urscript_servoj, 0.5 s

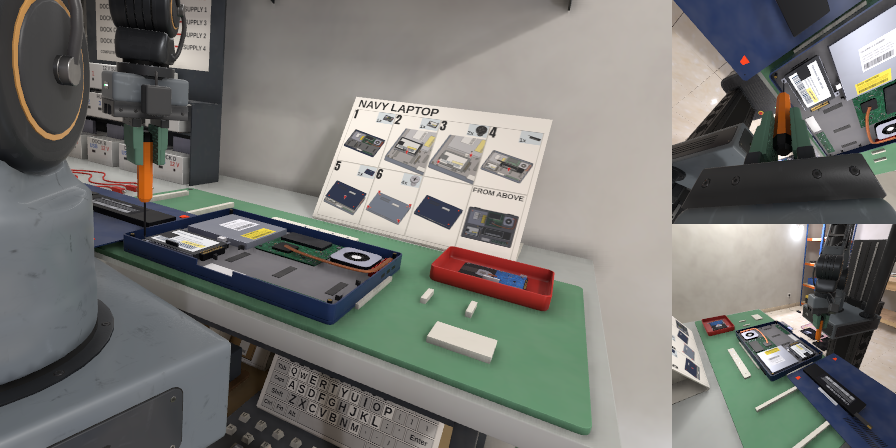R joints -45 13 121 0 46 146, 325 265 153, 0 1 -100, 98 -19 0, 18. Torso joints 540. Base. Camera -6 -317 257, 78 57 -27, 62 -78 12
servoj([-0.7830, 0.2324, 2.1107, 0.0040, 0.7941, 2.5406])
rq_move(207)
set_torso([0.540])
set_base([0.000, 0.000, 0.0000])

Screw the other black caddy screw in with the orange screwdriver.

servoj([-0.7816, 0.2468, 2.0921, -0.0040, 0.8013, 1.3462])
rq_move(232)
